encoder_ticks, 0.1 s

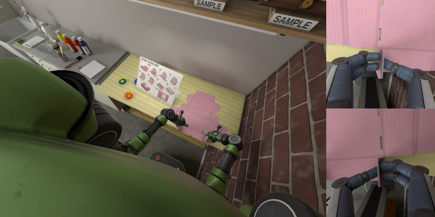R joints 13 -10 98 51 -90 71, 438 -183 46, 23 17 -96, 2 -98 -17, 0, tips 0 -8 128, 12 8 130, -12 9 131. L joints -15 -11 99 48 -67 91, 432 35 46, 23 -16 -96, 2 -99 17, 0, tips 0 8 128, 12 -8 129, -12 -9 131. Torso joints 780. Base. Camera 88 28 917, 42 21 -89, 45 -90 0
2194,1938,3163,2633,1029,2854,0,0,-8,128,12,8,130,-12,9,131,1878,1927,3172,2596,1291,3079,0,0,8,128,12,-8,129,-12,-9,131,780,0,0,2048

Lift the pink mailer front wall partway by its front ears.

2172,2026,3087,2611,939,2963,0,0,4,119,12,-3,123,-12,-3,124,1906,2014,3097,2607,1163,3156,0,0,-5,119,12,2,124,-12,2,124,780,0,0,2048
